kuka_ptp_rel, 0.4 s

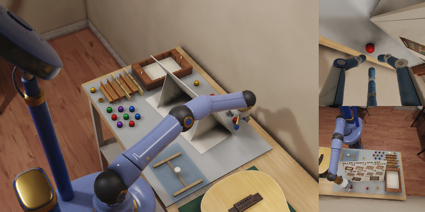R joints -15 72 -28 41 57 58 -118, 772 166 72, 29 39 -87, -25 91 33, 33, tips 0 -24 147, 21 12 147, -21 12 147. Torso joints 532. Base. Camera -175 -678 1441, 36 58 -73, 85 -53 0

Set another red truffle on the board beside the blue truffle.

PTP_REL {A1 -0.07, A2 -0.06, A3 0.14, A4 0.39, A5 0.02, A6 -0.29, A7 -0.23}
GRIP(32.5)
